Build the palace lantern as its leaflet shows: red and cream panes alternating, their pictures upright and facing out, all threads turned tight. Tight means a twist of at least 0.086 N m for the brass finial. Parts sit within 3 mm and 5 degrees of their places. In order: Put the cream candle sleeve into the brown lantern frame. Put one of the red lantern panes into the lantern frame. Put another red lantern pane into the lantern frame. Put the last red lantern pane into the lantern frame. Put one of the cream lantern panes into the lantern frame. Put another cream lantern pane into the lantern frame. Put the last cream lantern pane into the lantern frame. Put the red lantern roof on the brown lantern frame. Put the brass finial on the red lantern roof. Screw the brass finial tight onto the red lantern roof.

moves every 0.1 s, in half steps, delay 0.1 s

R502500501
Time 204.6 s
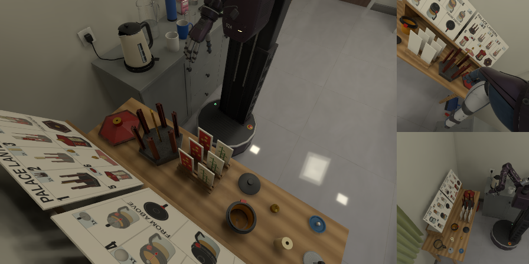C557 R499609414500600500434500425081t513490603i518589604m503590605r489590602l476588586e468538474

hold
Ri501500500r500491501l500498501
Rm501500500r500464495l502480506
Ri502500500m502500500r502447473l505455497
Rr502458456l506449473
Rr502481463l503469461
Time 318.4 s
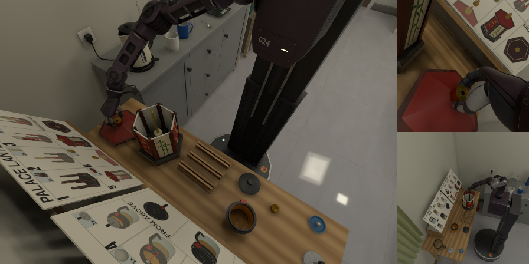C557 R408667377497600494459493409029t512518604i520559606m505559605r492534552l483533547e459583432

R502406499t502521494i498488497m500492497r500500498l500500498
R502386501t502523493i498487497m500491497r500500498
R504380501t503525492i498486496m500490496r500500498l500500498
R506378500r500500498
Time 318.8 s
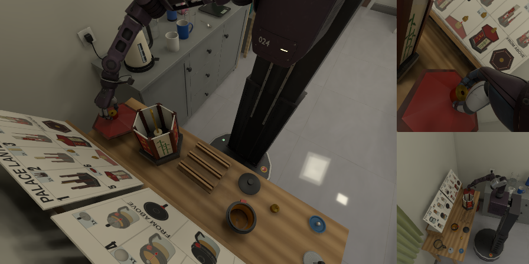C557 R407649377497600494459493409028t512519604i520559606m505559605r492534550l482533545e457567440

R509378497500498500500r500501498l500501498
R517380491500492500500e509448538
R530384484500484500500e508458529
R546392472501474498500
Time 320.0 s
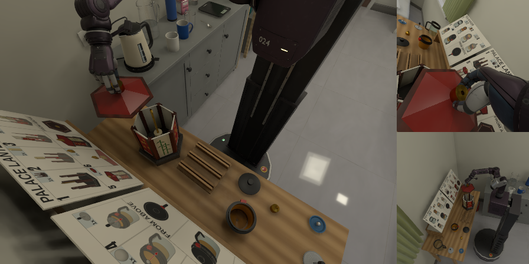C557 R440598359501600493524493403028t512519604i520559605m505559605r491535547l482535543e456552443

R591492446501446498500e478496441
R574520455501456498500e484504449
R548544473498472499500e491514468
R522546488498486499500
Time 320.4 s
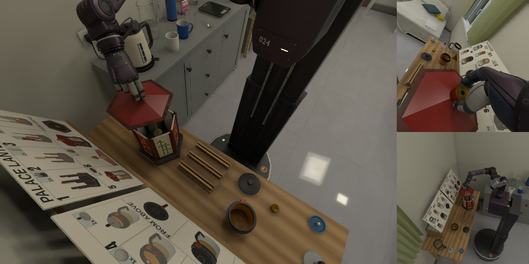C557 R456598349503600495555494416028t512519604i520559605m505559605r491535547l482535543e453552433

R509528497
hold
R504500499
hold
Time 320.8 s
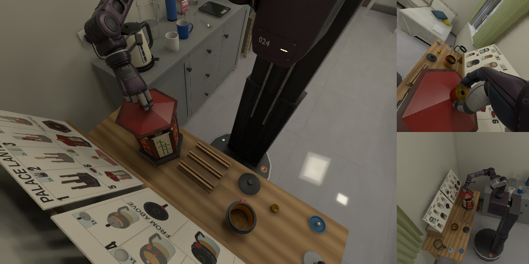C557 R457604348504600494558493419028t512519604i520559605m505559605r491535547l482535543e453554432

hold
hold
R502508513502502501500
R503518526
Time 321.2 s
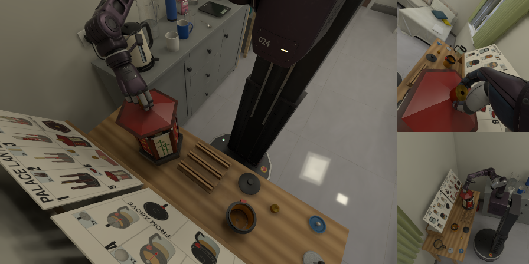C557 R457604349504600494557493418028t512519604i520559605m505559605r491535547l482535543e453554433

R503530532502502501500
R504536528502502501500
R504538516
R503536505
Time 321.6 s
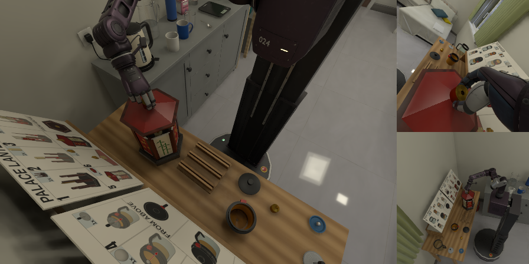C557 R457611354504600495556494418028t512519604i520559605m505559605r491535547l482535543e454556437

R502524501
R502510499
R502506499
R504510499
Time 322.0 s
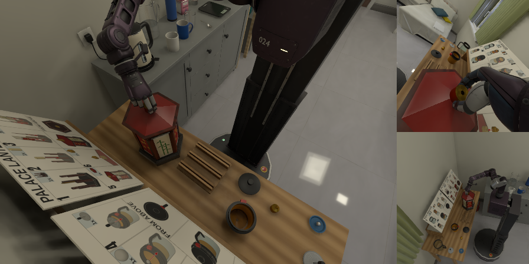C557 R457615354504600495556494418028t512519604i520559605m505559605r491535547l482535543e454557436

R504514501
R502514501
R502514499
R502514499i498485496m500491498r500501500
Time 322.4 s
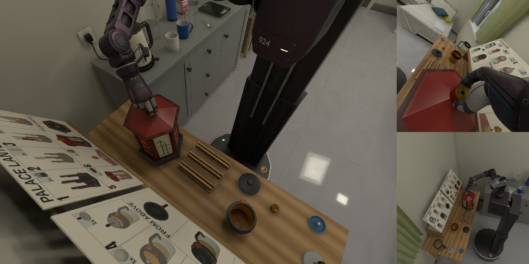C557 R457618354504600495556494418028t512519604i520559605m505559605r491535547l482535543e454558436

R502510499
hold
hold
R504498501
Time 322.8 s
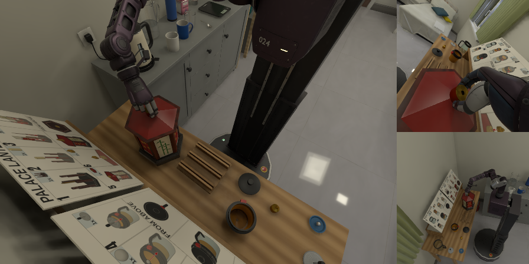C557 R457620354504600495556494418028t512519604i520559606m505559606r491536547l482535543e454559436

hold
hold
R502498499
R502500499498500501500
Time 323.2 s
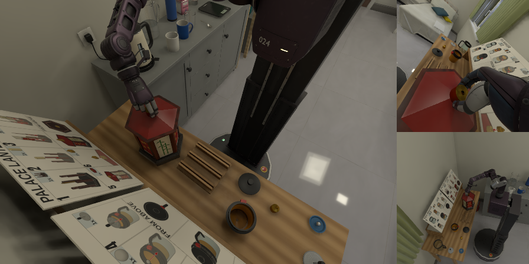C557 R457620354504600495556494418028t512519604i520559606m505559606r491536547l482535543e454559436

R502502499495500503500
R504504499495500503500
R504508501497500503500
R502512501
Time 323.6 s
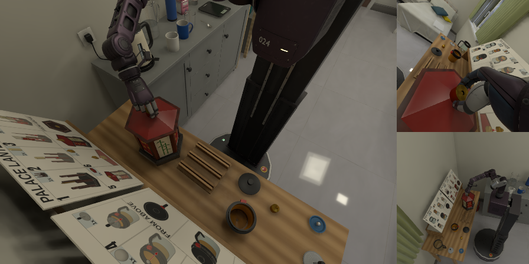C557 R457621354502600493556493418028t512519604i520559606m505559606r491536547l482535543e454559436

R502516499
R502512499
hold
hold
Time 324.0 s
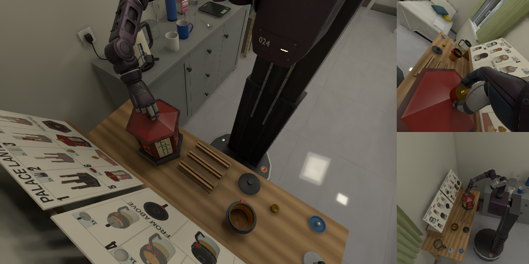C557 R457624354502600492556493418028t512519604i520559606m505559606r491536547l482535543e454560436

R502500499t503519495i498488497m500493498
Rt501506499i499496499m500497499
Rt500499500i500501500m500501500
Rt500497500i500503500m500503500
Rt500496500i500505500m500505500
Rt500490500i500511500m500511500r500498502l501498502
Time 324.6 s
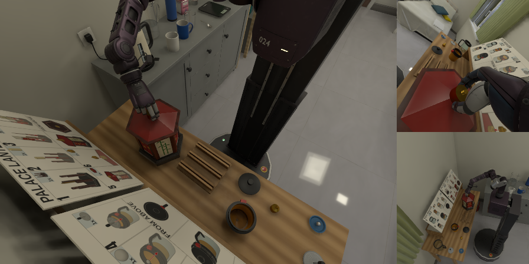C557 R457624354502600492556493418035t512515605i520563606m506562606r491536547l482535543e454560436

Rt500492500i500508500m500508500r500499503l501498503
Rt500496500i500504500r500499506l500499505
Rr500499504
Rr500500503l500500503
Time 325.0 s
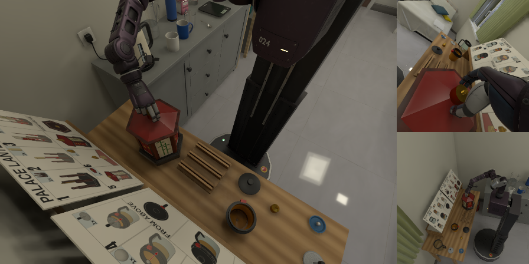C557 R457624354502600492556493418049t512509605i520570606m506570606r491534553l482533548e454560436

Rr500500502
hold
R502496501l500500501
R502482501r500500501
R504464499
R504440499
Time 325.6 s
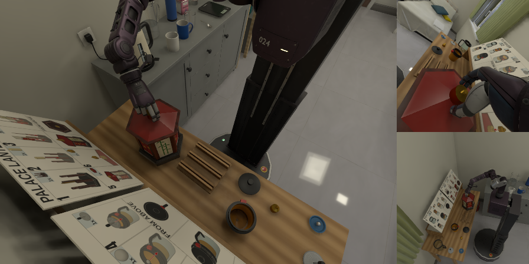C557 R457622354502600492556493418049t512509605i520570606m506570606r492534555l482533550e454559437

R502424499e501472511
R502432501e502474513
R502450499e502482509
R502474499
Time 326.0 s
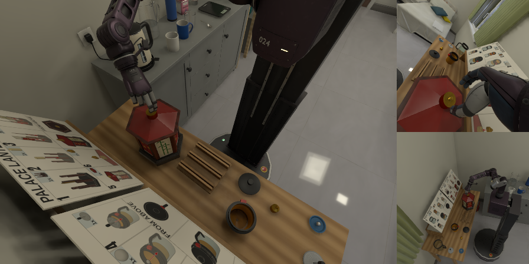C557 R457609354501600492556493418049t512509605i520570606m506570606r492534555l482533550e455555439

hold
hold
hold
hold
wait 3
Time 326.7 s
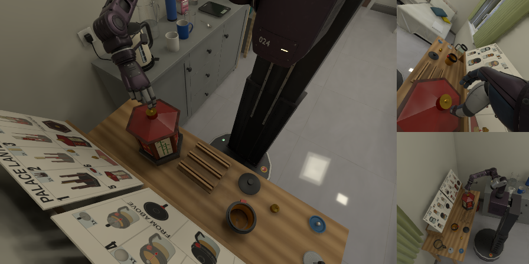C557 R457607354502600492556493418049t512509605i520570606m506570606r492534555l482533550e454554439

B500500505
B500500518
B500499537
R503500497 B501499552
B501499562
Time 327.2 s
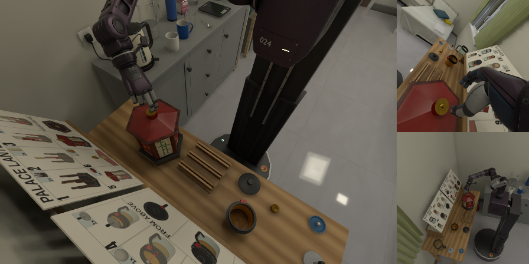C557 R461607347502600492562493422049t512509605i520570606m506570606r492534555l482533550e451554428

B501500562
B500499554
B500499540
B500500522
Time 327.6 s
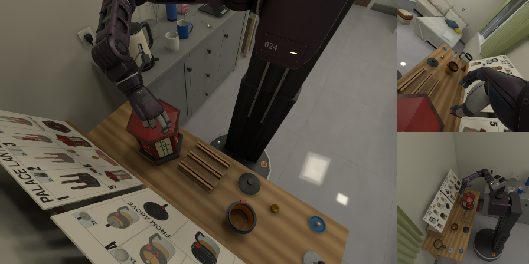C557 R471607329503600493574493433049t512509605i520570606m506570606r492534555l482533550e448554409

hold
hold
R518508495 B500500500
R535520487500498500500
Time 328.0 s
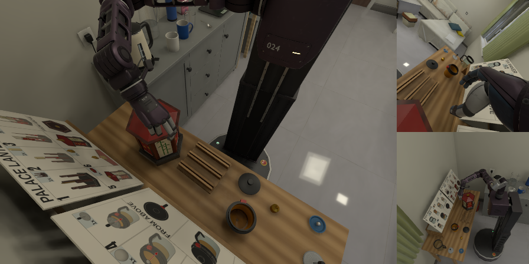C557 R473607327503600493576493435049t512509605i520570606m506570606r492534555l482533550e448554407

R561534477502496501500
R578544469
R590550464501496502500
R592552465501496502500
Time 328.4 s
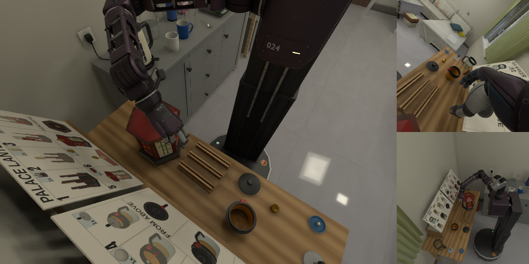C557 R485614322503600494577494437049t512509605i520570606m506570606r492534555l482533550e448558397

R594552465502496501500e513520422
R591554467502496501500e518522418
R592554465500496500500e523522417
R594554465499496502500e528530419
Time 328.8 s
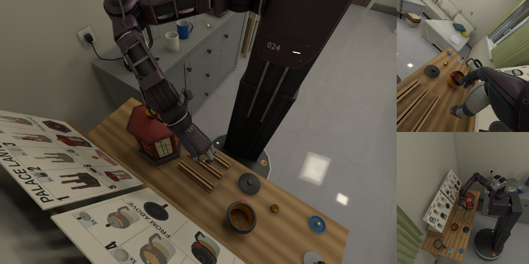C557 R503625315502600496579496439049t512509605i520570606m506570606r492534555l482533550e452562381

R592552465501496502500
R593552467502494501500
R591552467
R592552465499496502500
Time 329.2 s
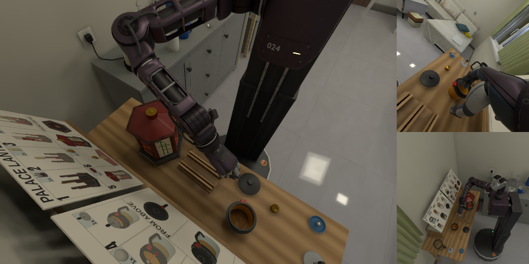C557 R521636308502600498581497442049t512509605i520570606m506570606r492534555l482533550e460570365

R592552465499496502500
R594554465501496502500
R591554467501496502500
R591552467499496502500
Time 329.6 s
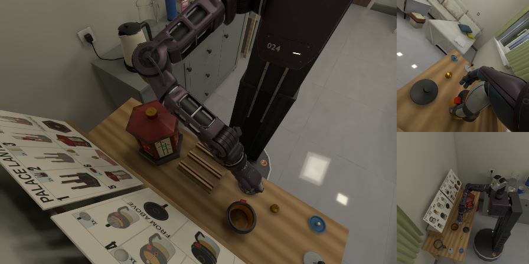C557 R539647301501600499583499444049t512509605i520570606m506570606r492534555l482533550e474580352

R589552466500496500500e584538450
R589554466500496500500
R581552468501496502500
R571548473
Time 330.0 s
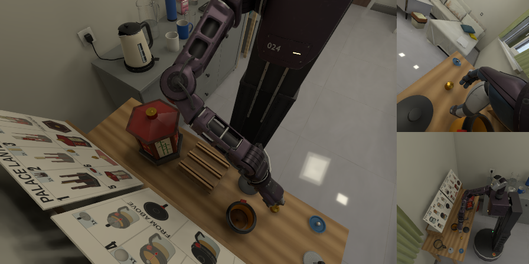C557 R557658294501600500584499447049t512509605i520570606m506570606r492534555l482533550e491588343

R554544481499498502500
R539540487
R521528492
R509514497
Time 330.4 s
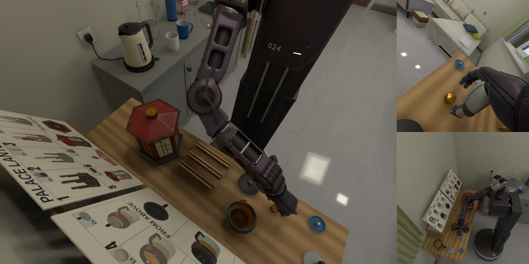C557 R567666290500600500585500448049t512509605i520570606m506570606r492534555l482533550e503593341

hold
hold
hold
hold
hold
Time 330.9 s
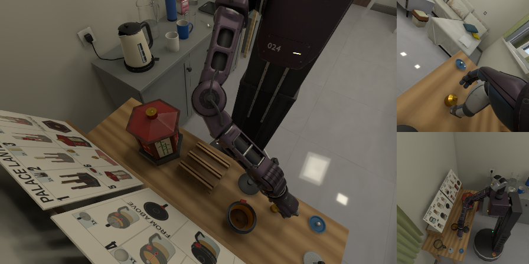C557 R567667290500600500585500448049t512509605i520570606m506570606r492534555l482533550e503593341

R499500502
hold
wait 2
R501512498t500504500i500496500m500496500
R499524496500498500500
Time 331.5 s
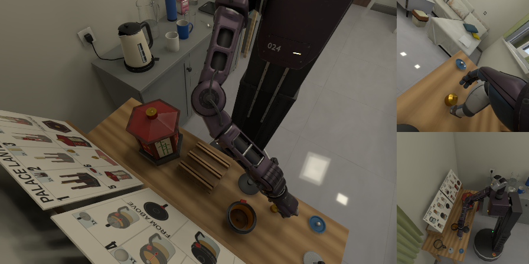C557 R567667290500600500585500448049t512509605i520570606m506570606r492534555l482533550e504593341

R499534496t500501500i500500499m500498500
R501536498t501507499i499497499m500495498r500500499e525530516
R502534499t500500499i500499500m500498499r500499500e524532518
R502530501t500508499i500495500m500496499r500500499l501500499e522528517
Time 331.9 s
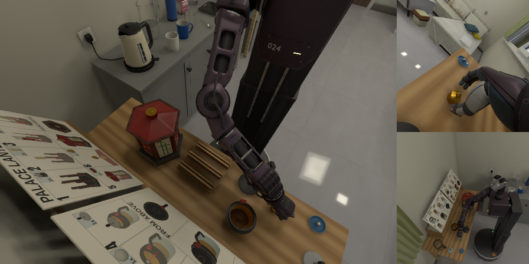C557 R567674289500600500586500448039t513514604i520566605m506564605r492534555l482533550e508599344

R500518500t500498500i500500501m500502500r500500501l501500500
Rm500502501
Ri500501500
hold
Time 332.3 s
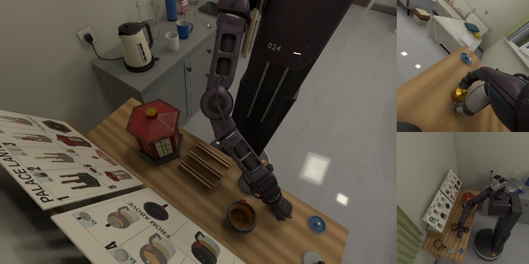C557 R566677289500600500586500448040t513514604i520565606m506566605r492534556l482533550e510601345

hold
Rt500505501i500495500m500494500
hold
Rt500505500i500495500m500494500
Rt500505500i500494500m500494500
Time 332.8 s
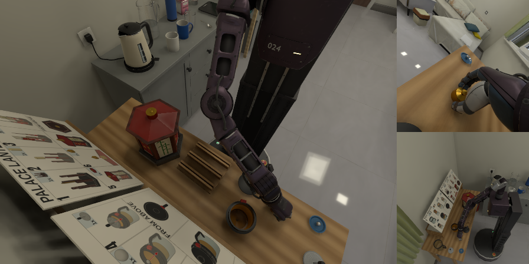C557 R567677289500600500586500448030t513518605i520560605m506560606r492534556l482533550e510601345

Rt500505500i500494500m500494500
Rt500504500i500494500m500494500
Rt500501499i500498499m500498499
Rt500510498i499495499m500496498r500500499
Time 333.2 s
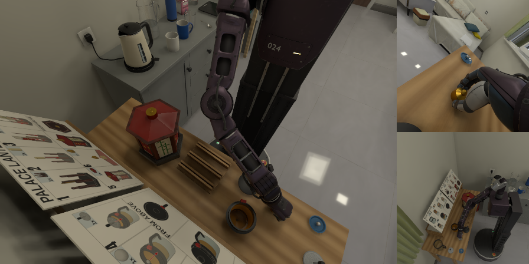C557 R567677289500600500586500448024t513519605i520556606m506555606r492534556l482533550e510601345

Rt501519494i499492497m499493496r500500497l500500498
Rt502525492i498489497m499490496
R501496502t502523493l500500498
R501488502i498488497m500489496r500500498l500500498
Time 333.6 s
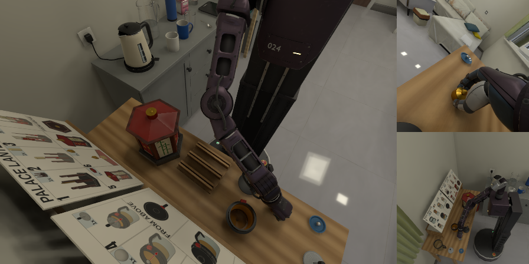C557 R567677289500600500586500448021t513522604i520556605m505555605r492534553l482533548e510601345

R502482501i499488496r500500498e489500503
R502480501r500500498l501500498e490502505
R500484500
Rt502522492r500500498l500501498
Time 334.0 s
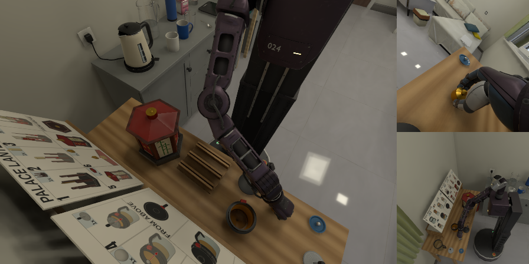C557 R567674289500600500586500448021t513522604i521555605m506554605r492534551l483533546e508600345

hold
hold
R502496501r500501498l500501498
R502484501e500486500
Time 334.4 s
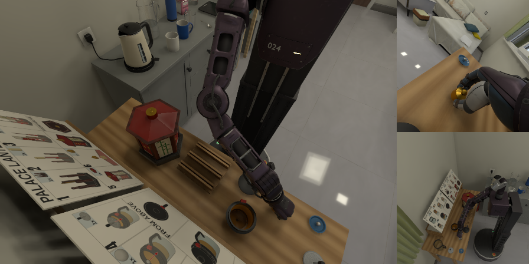C557 R567673289500600500586500448021t513522604i521555605m506554605r492534549l482534544e508600345

R502468501e499470502
R501452502e498456501
R501442502t503522493r500501499e492450500
R502446501e494452498
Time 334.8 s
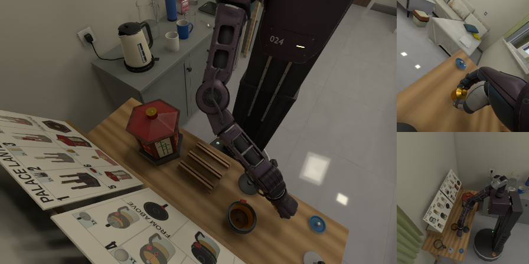C557 R567665289500600500586500448021t513522604i521555605m506554605r492535547l482535543e507593345

R500454500e498456499
R500458500e500456500
R502456501e500456500
R502456501e500456500
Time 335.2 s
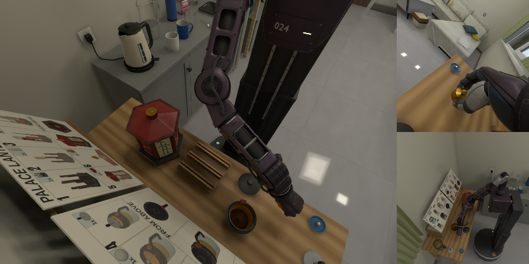C557 R566656289500600500586500448021t513522604i521555605m506554605r492535547l482535543e507584345

R501456502e500456500
R501462502e504458501
R502474501e508468502
R502490501e508484502
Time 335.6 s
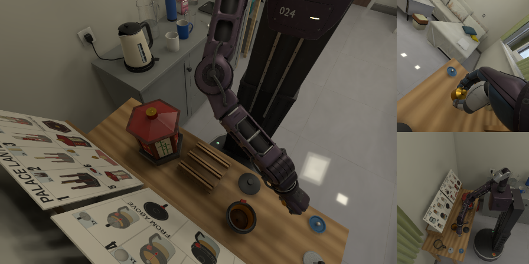C557 R566649289500600500586500448021t513522604i521555605m506554605r492535547l482535543e507576345

hold
hold
hold
hold
R486492511500498500500
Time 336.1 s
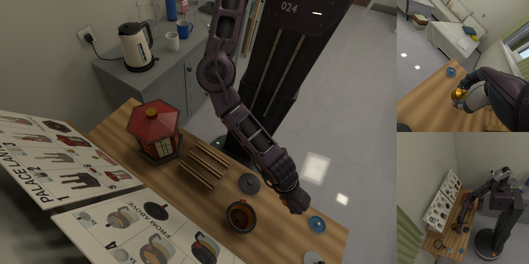C557 R566648289500600500586500448021t513522604i521555605m506554605r492535547l482535543e508575345

R468484524500496500500
R441474537500494500500
R421466547500492500500
R411462555502490501500
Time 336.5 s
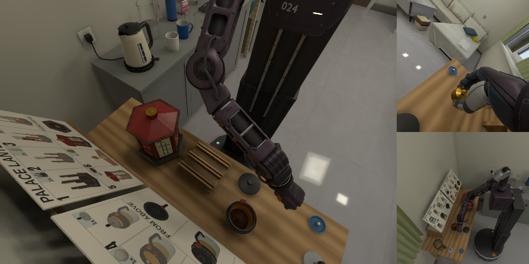C557 R558645294500600500587500451021t513522604i521555605m506554605r492535547l482535543e494573350

R410462557502488501500e401466544
R410460557502488501500e407460545
R410460557502488501500
R410460557502488501500
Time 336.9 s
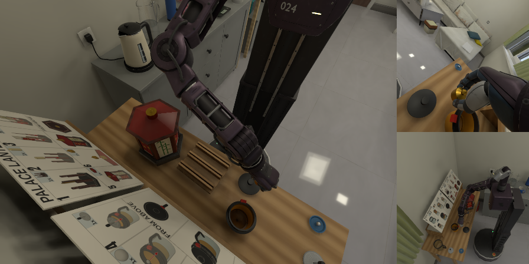C557 R540637305499600500591501457021t513522604i521555605m506554605r492535547l482535543e475566359

R408460556502488501500
R408462556502488501500
R410460557502488501500
R410460557502488501500
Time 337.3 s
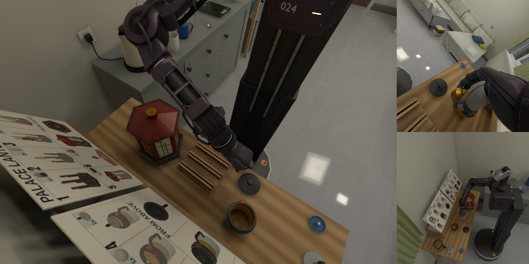C557 R521630316499600500594501465021t513522604i521555605m506554605r492535547l482535543e462559372

R410460557500488500500e454456572
R408460556500488500500
R410462557502488501500
R410462557502488501500
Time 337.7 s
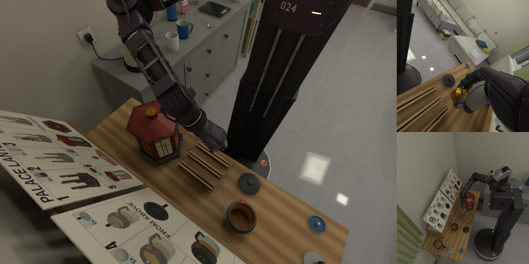C557 R503622327499600500596501472021t513522604i521555605m506554605r492535547l482535543e453551387

R411460555502488501500
R409460554501488502500t502523492m499491496r499501500
R408460556501488502500
R408460556500490500500
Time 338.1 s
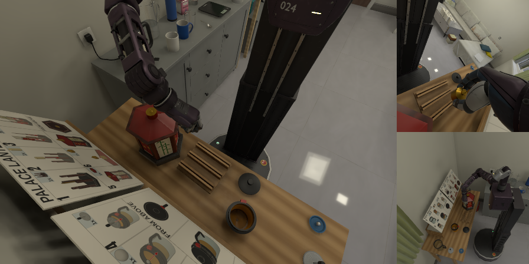C557 R485614338498600500598502480021t513522604i521555605m505554605r491536547l482535543e450544401

R411462555500490500500
R416466552502490501500
R421472547501490502500
R434484541502492501500e499482523
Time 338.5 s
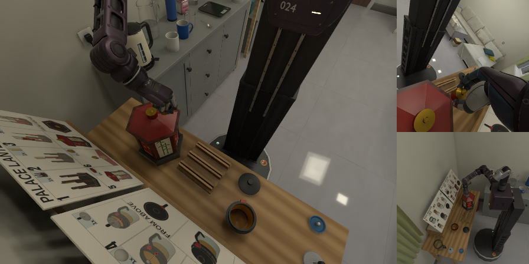C557 R467607349498600500599502487021t513522604i520555605m505554605r491536547l482535543e449538411

R449496531502494501500e500486515
R472504517502496501500
R489504507
hold
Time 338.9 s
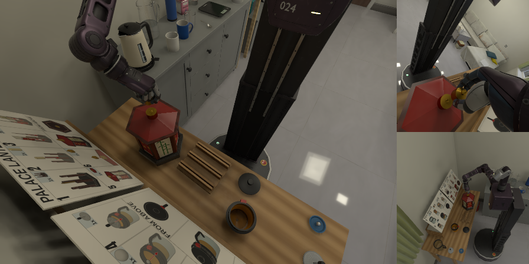C557 R458607355498600500600502491021t513522604i520555605m505554605r491536547l482535543e449537412

R502500499
R502500499499500502500
hold
hold
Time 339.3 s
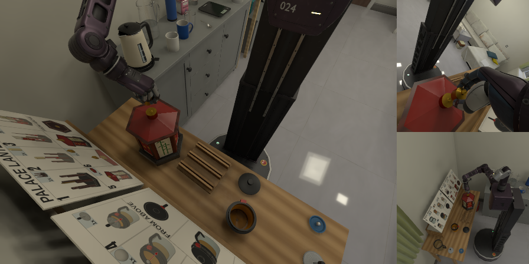C557 R457607355497600500600503491020t513522604i520555605m505554605r491536547l482535543e449537412

R502510499
R503522497502500501500
R503528497
R505526497
